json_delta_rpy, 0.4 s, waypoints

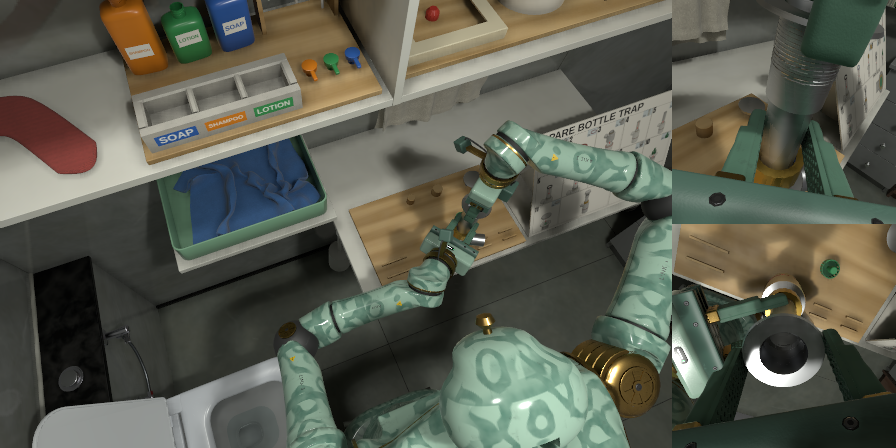R 470 -230 1071, 0 -1 -100, 58 -81 1, 63. L 468 -226 984, 55 -80 -24, -82 -57 0, 31. Base. Camera 163 199 1898, 41 -14 -90, -35 -94 -1

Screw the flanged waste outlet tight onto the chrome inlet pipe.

{"right": {"position": {"x": 0.0, "y": 0.9, "z": -1.5}, "rotation": {"roll": 0.7, "pitch": 0.3, "yaw": 17.4}, "grip": 0.66}, "left": {"position": {"x": 0.0, "y": -0.6, "z": 0.7}, "rotation": {"roll": 0.0, "pitch": -0.4, "yaw": 0.0}, "grip": 0.19}, "base": {"forward": 0.0, "left": 0.2, "turn_left": 0.0}}
